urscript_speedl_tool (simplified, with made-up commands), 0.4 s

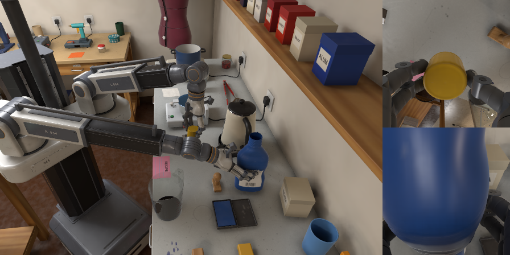R 217 711 646, 91 41 -1, 0 -1 -100, 53, tips 0 -37 145, 12 33 146, -12 31 147. L 5 637 776, -6 99 -9, 51 -5 -86, 41, tips 0 29 145, 12 -29 146, -12 -28 147. Camera 826, 0 62 78, 100 1 0

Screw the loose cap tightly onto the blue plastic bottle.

right: speedl(in_tool([-0.014, -0.086, -0.076, 0.00, 0.00, 0.00]), a=5)
right: rq_move(178)
right: set_thumb([0.000, 0.000, 0.000])
right: set_index([0.000, 0.000, 0.000])
right: set_middle([0.000, 0.000, 0.000])
left: speedl(in_tool([0.020, 0.110, -0.237, -0.17, 0.13, -0.32]), a=5)
left: rq_move(203)
left: set_thumb([0.000, 0.000, 0.000])
left: set_index([0.000, 0.000, 0.000])
left: set_middle([0.000, 0.000, 0.000])
